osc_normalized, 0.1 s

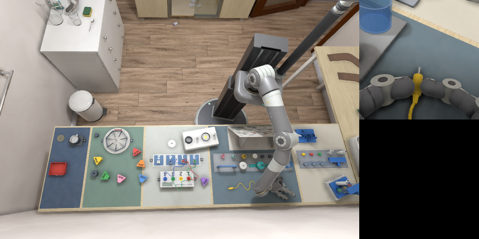R 572 376 792, -36 76 -54, 84 51 17, 6, tips 0 -18 158, 30 122 160, 0 11 160, -30 124 157. Base. Camera 765 -396 2279, -33 -3 -94, -18 98 3

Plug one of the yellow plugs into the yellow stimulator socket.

[0.000, 0.000, 0.000, 0.000, 0.000, 0.000, 1.00, 0.000, 0.030, -0.022, 0.000, -0.021, 0.020, 0.000, -0.047, -0.036, 0.000, -0.021, 0.015, 0.000, 0.000, 0.000]
